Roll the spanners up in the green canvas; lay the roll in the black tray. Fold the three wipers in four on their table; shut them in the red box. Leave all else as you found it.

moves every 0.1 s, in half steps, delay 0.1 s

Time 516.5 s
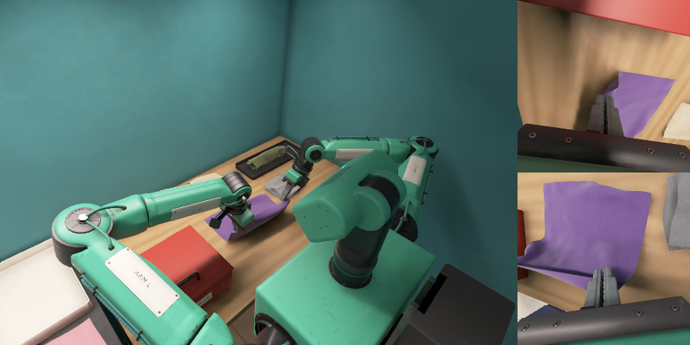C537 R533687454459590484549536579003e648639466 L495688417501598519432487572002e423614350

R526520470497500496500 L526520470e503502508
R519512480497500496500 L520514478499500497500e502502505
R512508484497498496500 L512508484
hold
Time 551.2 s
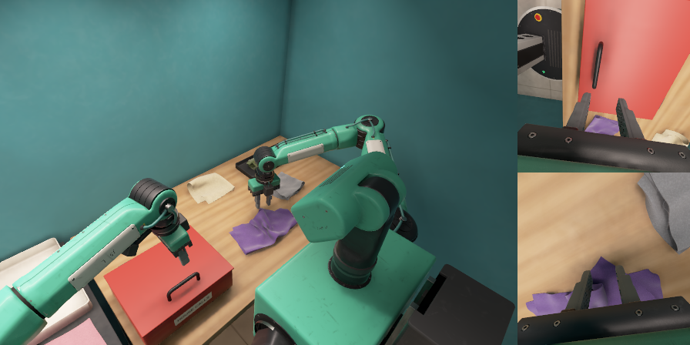C537 R516703464501600500590499544035e604628481 L460658371510599510432500573039e407616286

R501524498
R501516498
hold
R503500499500500500497
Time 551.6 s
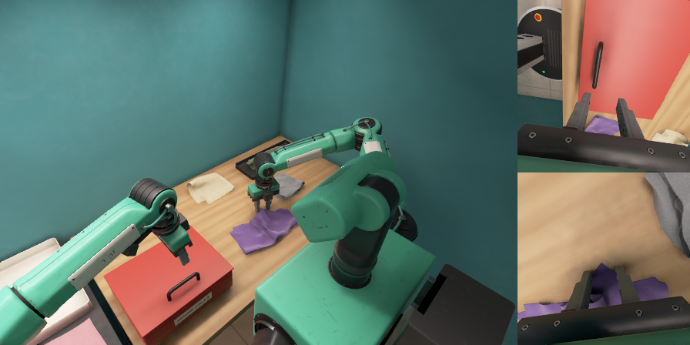C537 R515708464500600500590500544035e603629481 L460658371510599510432500573039e407616286

R503502499500500500494
R503500499
R500500500500500500497
R500500500
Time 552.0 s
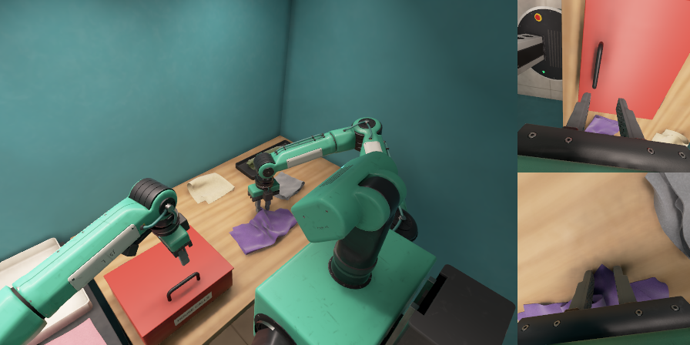C537 R516708464500600500590500544026e603629481 L460658371510599510432500573039e407616286

hold
R503500499502500501494
hold
R503500499500500500497
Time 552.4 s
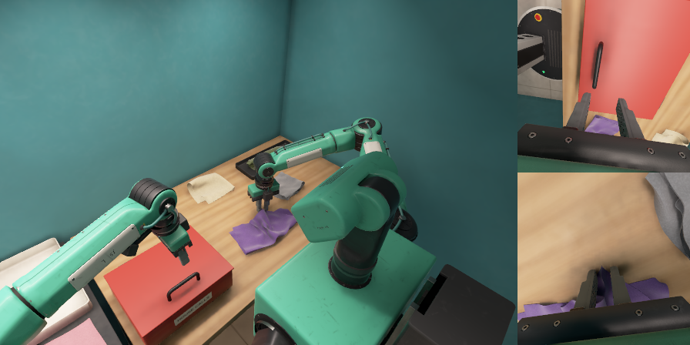C537 R515708464500600500590500544020e604629481 L460658371510599510432500573039e407616286

hold
hold
R501500498500500500495
hold
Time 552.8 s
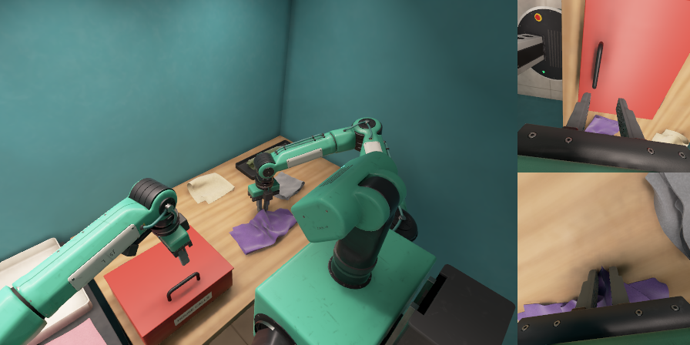C537 R515708464500600500590500544012e604629481 L460658371510599510432500573039e407616286

R501500498500500500497
hold
R503500499500500500497
hold
